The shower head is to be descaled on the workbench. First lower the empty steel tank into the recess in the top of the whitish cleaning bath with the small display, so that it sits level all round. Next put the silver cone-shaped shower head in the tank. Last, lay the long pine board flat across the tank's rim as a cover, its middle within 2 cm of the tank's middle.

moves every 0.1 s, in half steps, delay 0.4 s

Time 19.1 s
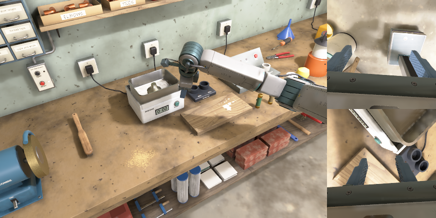C540 R516651446495591541510460591053e603621399 L457605189500600500529500596110e513494146

R508536501
hold
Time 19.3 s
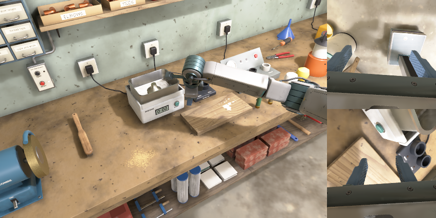C540 R520658447500590543506457590054e605624397 L457605190500600500529500596110e513494146

R503502499
hold
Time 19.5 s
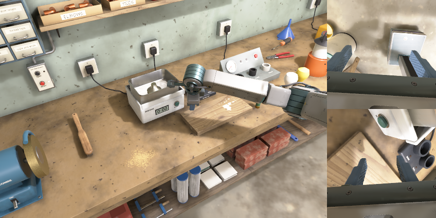C540 R521664448502589545504455589056e606626396 L457605190500600500529500596110e513494146

hold
hold
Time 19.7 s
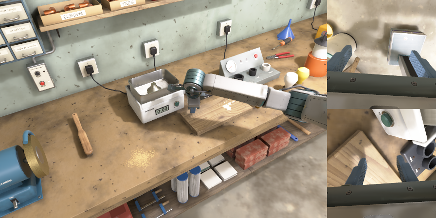C540 R521666448502589545503455589056e606628395 L457605190500600500529500596110e513494146

hold
R501512498
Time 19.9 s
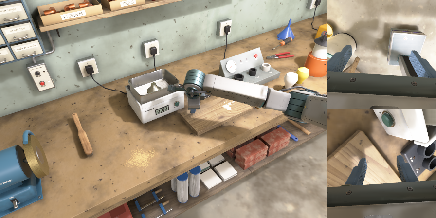C540 R522666449502589545503455589056e606628395 L457605190500600500529500596110e513494146

R502524496499500502500
R502524481499494502500
R503514462499488502500
R503506438500478500500
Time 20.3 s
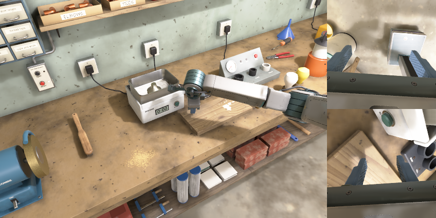C540 R521666449502589545503454589056e606628395 L457605190500600500529500596110e513494146

R503508421500474500500
R504508410500470500500
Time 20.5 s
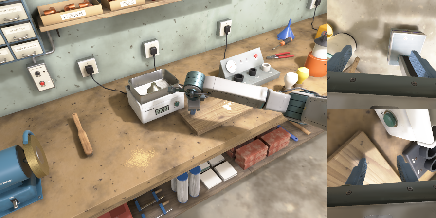C540 R521669447501589545502455589055e606629394 L457605189500600500529500596110e513494146

R507508403500468500500
R506508400500466500500
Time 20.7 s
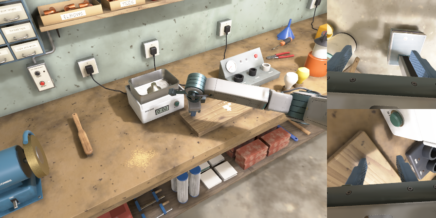C540 R522669443498589546497454589055e609628394 L457605189500600500529500596110e513494146

R507508398498468499500
R508508405498470499500
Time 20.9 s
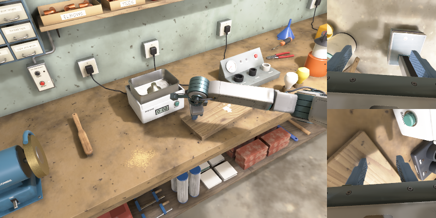C540 R522669436494589546490454588054e613627394 L457605189500600500529500596110e513494146

R506508415498472499500
R505508428498476499500
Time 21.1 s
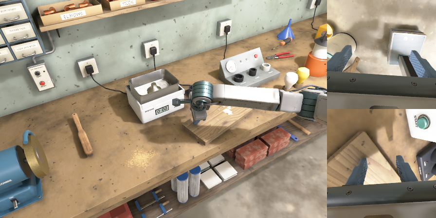C540 R522669430491589545484454587055e617625394 L457605189500600500529500596110e513494146

R506508441498482499500
R504508460
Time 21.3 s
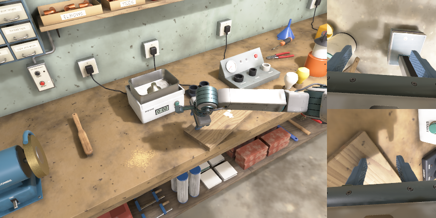C540 R522669422487589544476454585054e620624394 L457605189500600500529500596110e513494146

R503508477499494502500
hold
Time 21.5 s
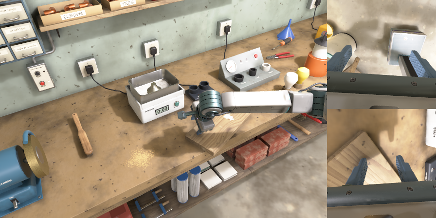C540 R523669416485589543470454584054e622624394 L457605189500600500529500596110e513494146

hold
R503508497498500499500
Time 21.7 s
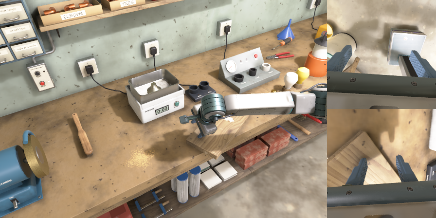C540 R523669412483589543467454582054e622624393 L457605189500600500529500596110e513494146

hold
hold
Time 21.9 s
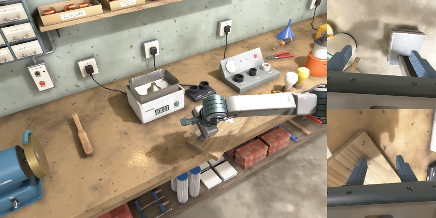C540 R523669411482589543466454582054e623623393 L457605189500600500529500596110e513494146

hold
R497492492497500503500
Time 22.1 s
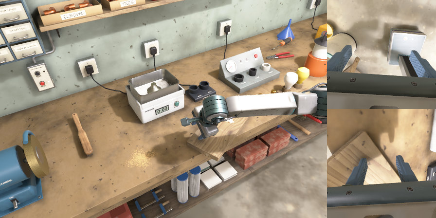C540 R523669411482589543466454582054e623623393 L457605189500600500529500596110e513494146

R487478484492502509500
R463464454479506528500
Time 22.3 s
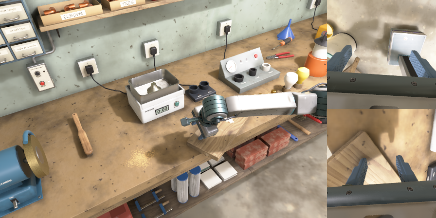C540 R523669411482589542466454582054e623623393 L457605189500600500529500596110e513494146

R439458424465510546500
R425468396452514560500
R422482384444516565500
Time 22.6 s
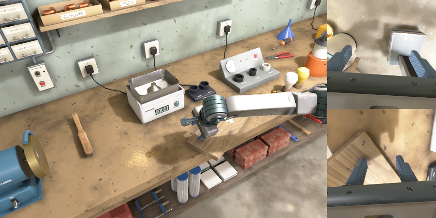C540 R523669411482589541466455583056e623622394 L457605189500600500529500596110e513494146

R425496381439514565503
R431506381437514565500
